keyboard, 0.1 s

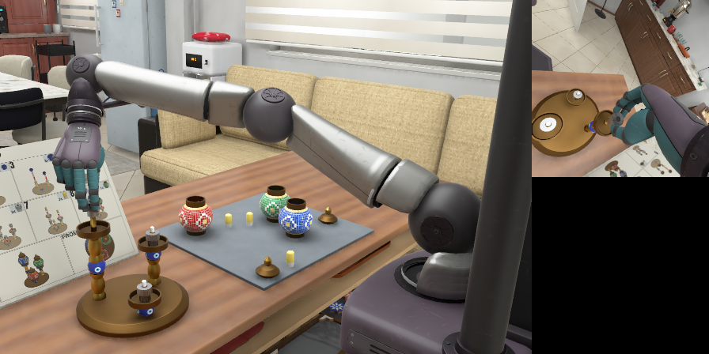R -303 350 899, -2 100 2, 11 2 -99, 19, tips 15 28 124, 24 63 125, 6 62 126, -10 43 56, -22 42 51. Base. Camera 566, 1 31 95, 100 -2 0

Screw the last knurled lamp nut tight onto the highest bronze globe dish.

> a1 f6 x15
